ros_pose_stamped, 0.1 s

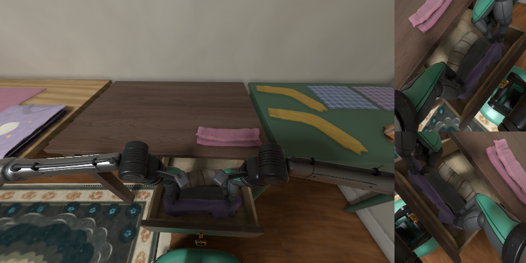R 336 -82 745, -44 0 -90, 84 35 -41, 0, tips 17 36 126, 19 53 126, 6 45 62, -10 43 56, -22 42 51. L 329 87 749, -43 -1 -90, -84 38 40, 0, tips 16 -38 125, 16 -56 126, 6 -45 63, -10 -43 56, -22 -42 51. Base. Head 3 32. Camera 194 5 1195, 69 4 -72, 5 -100 -1
right_pose: {position: {x: 0.3356, y: -0.0818, z: 0.7455}, orientation: {x: -0.554, y: -0.802, z: 0.128, w: 0.184}}
right_gripper: {position: 0.0000}
right_thumb: {thumb_x: 0.0175, thumb_y: 0.0358, thumb_z: 0.1257}
right_index: {index_x: 0.0193, index_y: 0.0527, index_z: 0.1262}
right_middle: {middle_x: 0.0065, middle_y: 0.0450, middle_z: 0.0624}
right_ring: {ring_x: -0.0103, ring_y: 0.0429, ring_z: 0.0557}
right_little: {little_x: -0.0220, little_y: 0.0417, little_z: 0.0507}
left_pose: {position: {x: 0.3287, y: 0.0866, z: 0.7491}, orientation: {x: 0.544, y: -0.810, z: -0.120, w: 0.186}}
left_gripper: {position: 0.0000}
left_thumb: {thumb_x: 0.0155, thumb_y: -0.0382, thumb_z: 0.1251}
left_index: {index_x: 0.0160, index_y: -0.0561, index_z: 0.1261}
left_middle: {middle_x: 0.0065, middle_y: -0.0449, middle_z: 0.0631}
left_ring: {ring_x: -0.0099, ring_y: -0.0430, ring_z: 0.0558}
left_little: {little_x: -0.0217, little_y: -0.0417, little_z: 0.0510}
base: {forward: 0.0000, left: 0.0000, turn_left: 0.000}
head: {pan: 0.052, tilt: 0.557}

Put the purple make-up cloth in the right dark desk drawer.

right_pose: {position: {x: 0.3445, y: -0.0834, z: 0.7366}, orientation: {x: -0.554, y: -0.803, z: 0.125, w: 0.181}}
right_thumb: {thumb_x: 0.0164, thumb_y: 0.0516, thumb_z: 0.1205}
right_index: {index_x: 0.0194, index_y: 0.0377, index_z: 0.1207}
right_middle: {middle_x: 0.0065, middle_y: 0.0450, middle_z: 0.0627}
right_ring: {ring_x: -0.0106, ring_y: 0.0426, ring_z: 0.0558}
right_little: {little_x: -0.0213, little_y: 0.0408, little_z: 0.0514}
left_pose: {position: {x: 0.3381, y: 0.0877, z: 0.7403}, orientation: {x: 0.544, y: -0.810, z: -0.119, w: 0.184}}
left_thumb: {thumb_x: 0.0165, thumb_y: -0.0537, thumb_z: 0.1197}
left_index: {index_x: 0.0185, index_y: -0.0425, index_z: 0.1214}
left_middle: {middle_x: 0.0065, middle_y: -0.0448, middle_z: 0.0629}
left_ring: {ring_x: -0.0103, ring_y: -0.0426, ring_z: 0.0558}
left_little: {little_x: -0.0213, little_y: -0.0415, little_z: 0.0512}
base: {forward: -0.0001, left: 0.0000, turn_left: 0.000}
